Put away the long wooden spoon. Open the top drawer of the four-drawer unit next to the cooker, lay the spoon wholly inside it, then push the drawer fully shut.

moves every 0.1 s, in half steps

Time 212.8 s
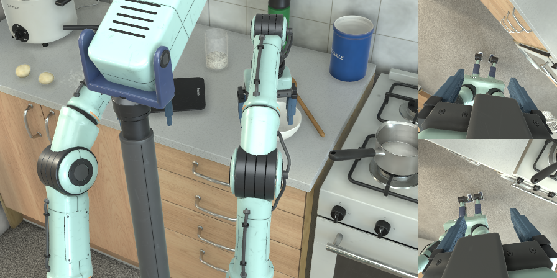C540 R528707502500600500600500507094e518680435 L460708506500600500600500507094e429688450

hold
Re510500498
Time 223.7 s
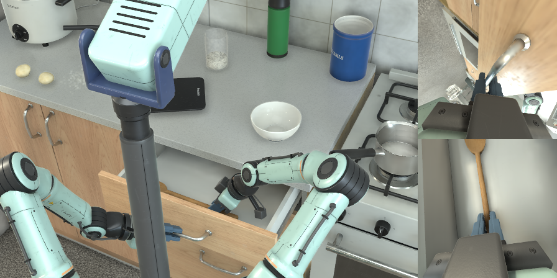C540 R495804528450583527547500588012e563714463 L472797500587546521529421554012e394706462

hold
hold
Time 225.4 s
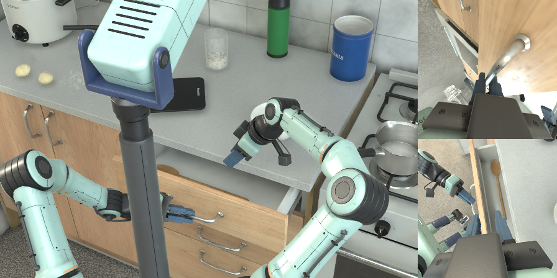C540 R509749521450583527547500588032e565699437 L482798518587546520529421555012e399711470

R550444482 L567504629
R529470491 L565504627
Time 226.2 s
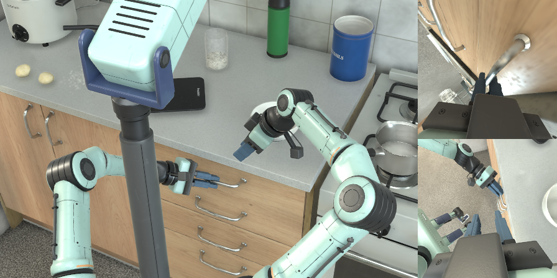C540 R514744520450583527547500588032e568700433 L498798549587545520529421555012e418725484

hold
hold
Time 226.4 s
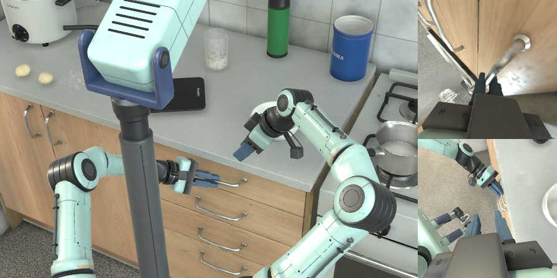C540 R514743519450583527547500588032e568700433 L498798549587546520529421555012e419726485

hold
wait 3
R503502504
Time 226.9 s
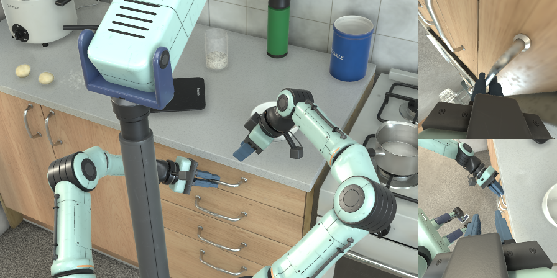C540 R514743519450583527547500588032e568700433 L498798549587546520529421555012e419726485

hold
hold
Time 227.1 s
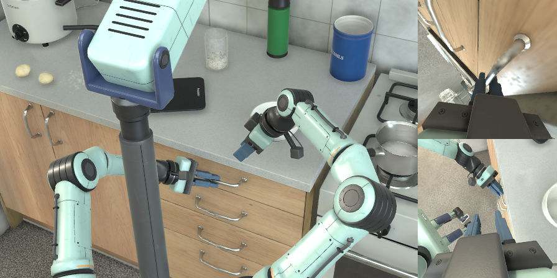C540 R514744520450583527547500588032e568701433 L498798549587546520529421555012e419726485

hold
hold
L503504506500498502528
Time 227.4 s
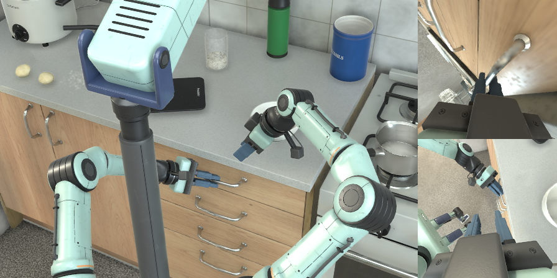C540 R514744520450583527547500588032e568701434 L498798549587546520529421555012e418726485

hold
hold
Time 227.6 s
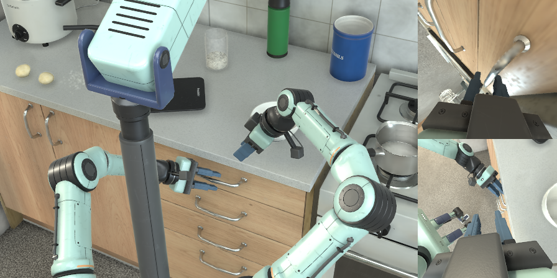C540 R514744520450583527547500588032e568701434 L498798549586546520529422555040e419726485

hold
L495496497
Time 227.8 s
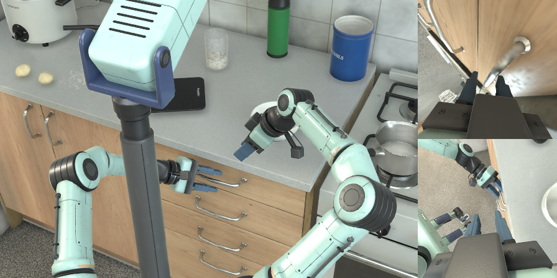C540 R514744520450583527547500588032e568701434 L498798549586546520529422555040e419726485

L488488490
R500500500 L476476479
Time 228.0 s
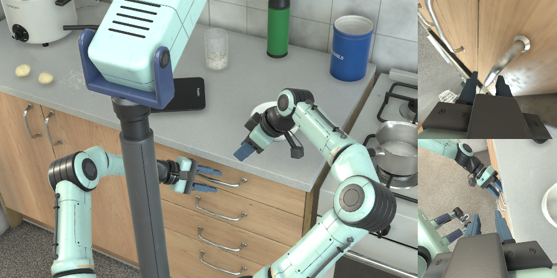C540 R514744520450583527547500588032e568701434 L498798549586546520529422555040e418725484

L462462466e471452470
L452452455e465442461
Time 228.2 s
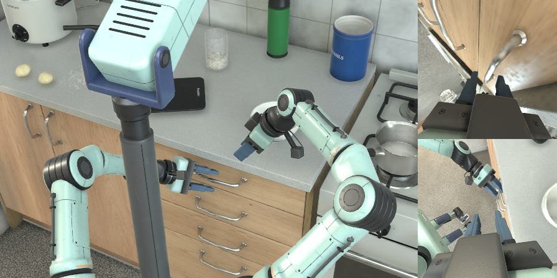C540 R514744520450583526547500588032e568701434 L495795547586546521529422555040e416722482

L450448451e463438455
L454454455e465446459
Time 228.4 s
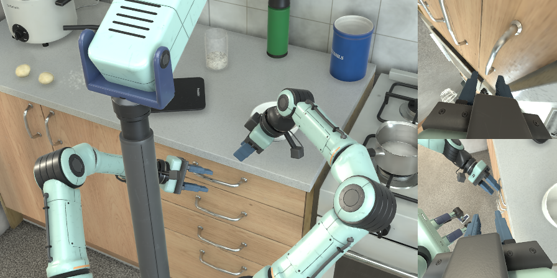C540 R514744520450583526547500588032e568701434 L491791542586546521529421555040e413716478

L464464465e474460466
L478478477e484476478
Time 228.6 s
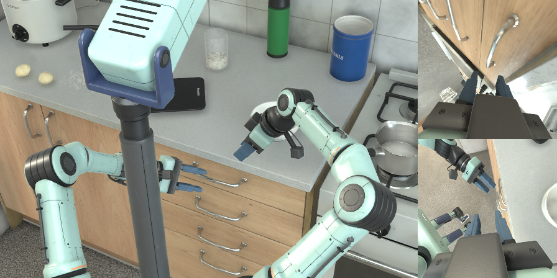C540 R514744520450583527547500588032e568700434 L487787539586546521529421555040e410712475

Le494490489
L497496494
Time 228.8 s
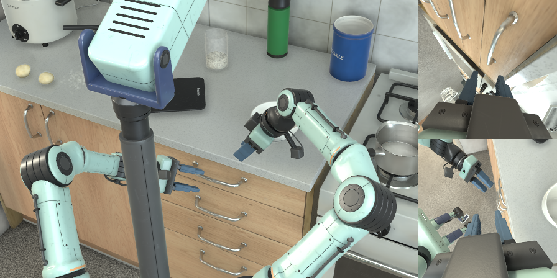C540 R514744520450583527547500588032e568701434 L486786538586546521529422555040e409711474

hold
hold
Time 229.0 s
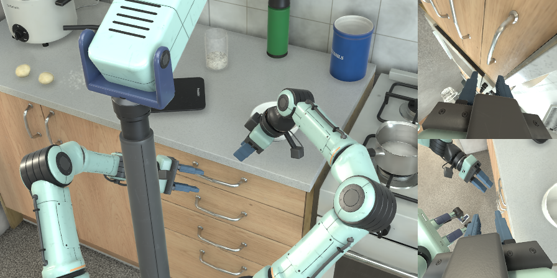C540 R514744520450583526547500588032e568701434 L486786538586546521529422555040e409711474

hold
hold
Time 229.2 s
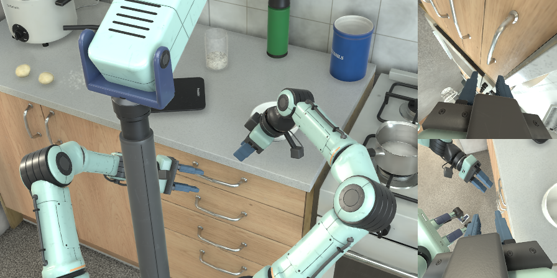C540 R514744520450583527547500588032e568701434 L486786537586546521529422555040e409711474

hold
hold
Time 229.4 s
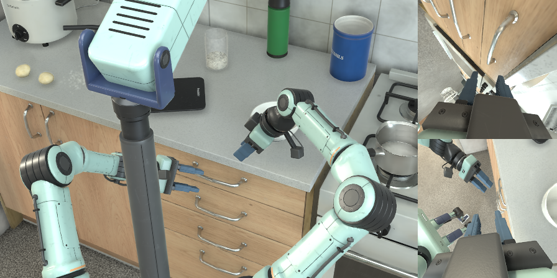C540 R514744520450583527547500588032e568701434 L486786538586546521529422555040e409711474

hold
hold
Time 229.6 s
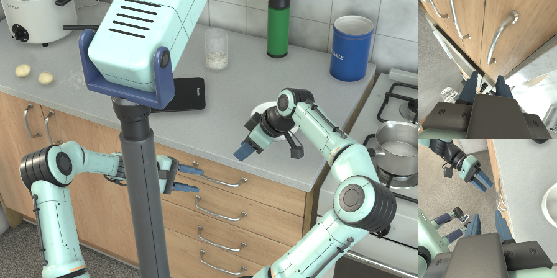C540 R514744520450583527547500588032e568701434 L486786538586546521529422555040e409711474

done
